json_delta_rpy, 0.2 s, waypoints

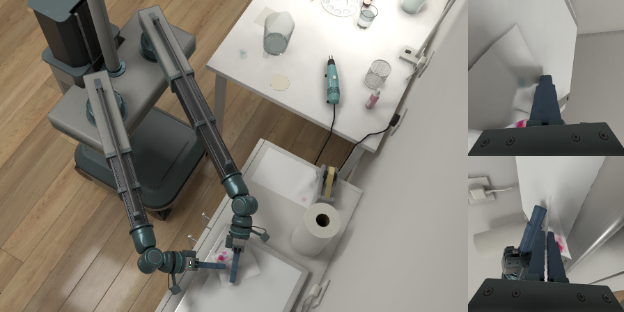R 689 -454 849, 76 47 -45, -50 -1 -86, 4. L 741 -466 838, 31 -81 -49, 17 -46 87, 0. Camera 811 -786 2423, -16 40 -90, 87 49 6

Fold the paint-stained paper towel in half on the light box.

{"right": {"position": {"x": -3.7, "y": 3.0, "z": -0.6}, "rotation": {"roll": -0.1, "pitch": 0.2, "yaw": 0.0}, "grip": 0.08}, "left": {"position": {"x": 0.4, "y": 0.0, "z": -3.2}, "rotation": {"roll": 0.7, "pitch": 0.1, "yaw": 0.0}}}
